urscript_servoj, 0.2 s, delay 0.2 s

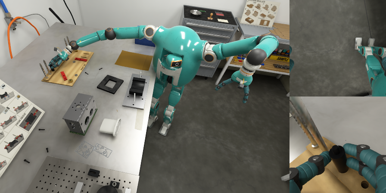R joints 45 78 -47 35 -37 22 -131, 577 -783 961, 85 -26 -46, -38 -91 -19, 17, tips 0 -17 145, 12 15 146, -12 19 146. L joints 3 129 17 94 -51 95 -75, 352 435 1193, 0 1 -100, 0 -100 -1, 126, tips 0 75 145, 12 -74 147, -12 -74 147. Torso joints 482. Base. Camera 1122 287 1804, -60 -28 -75, -50 86 8
servoj([0.7828, 1.3537, -0.8185, 0.6182, -0.6472, 0.3803, -2.2902]) # right
rq_move(221) # right
set_thumb([0.000, -0.017, 0.145]) # right
set_index([0.012, 0.015, 0.146]) # right
set_middle([-0.012, 0.019, 0.146]) # right
servoj([0.0510, 2.2521, 0.2967, 1.6436, -0.8881, 1.6542, -1.3125]) # left
rq_move(0) # left
set_thumb([0.000, 0.075, 0.145]) # left
set_index([0.012, -0.074, 0.147]) # left
set_middle([-0.012, -0.074, 0.147]) # left
set_torso([0.482])
set_base([0.000, 0.000, 0.0000])

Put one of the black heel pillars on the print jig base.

servoj([0.7944, 1.3972, -0.8521, 0.6665, -0.6632, 0.3721, -2.2311]) # right
rq_move(251) # right
set_thumb([0.000, -0.007, 0.142]) # right
set_index([0.012, 0.008, 0.143]) # right
set_middle([-0.012, 0.012, 0.144]) # right
servoj([0.0526, 2.2502, 0.2957, 1.6439, -0.8892, 1.6550, -1.3127]) # left
set_base([0.000, 0.000, 0.0001])
